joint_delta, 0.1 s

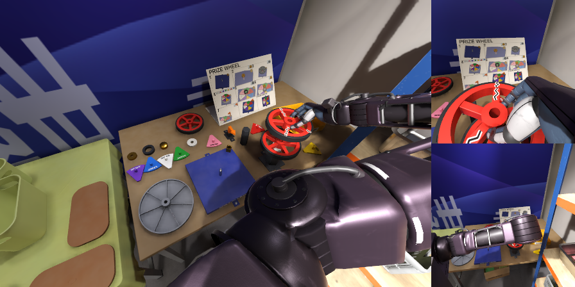R joints 56 139 -101 109 8 15 138, 184 -557 255, 50 33 -80, 54 -84 0, 22, tips 12 13 105, 12 57 106, 6 38 53, -8 36 47, -18 35 43. Torso joints 701. Base. Head -48 50. Camera 100 -61 638, 43 -48 -77, -74 -67 0

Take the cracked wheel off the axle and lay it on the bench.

R499499501499500501501485t502514498i502487497m500499500r500499500l500499500 B499497517
